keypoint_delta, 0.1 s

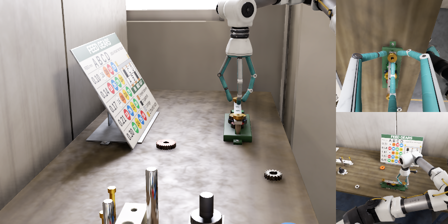R 225 357 1365, 0 100 0, 82 0 -57, 37, tips 0 -24 199, 21 13 199, -20 15 199. Base. Camera 1324, 0 28 96, 100 1 0

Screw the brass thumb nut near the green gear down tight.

R500500500505500498498500503t500500500i499499501m501499501 B500500500
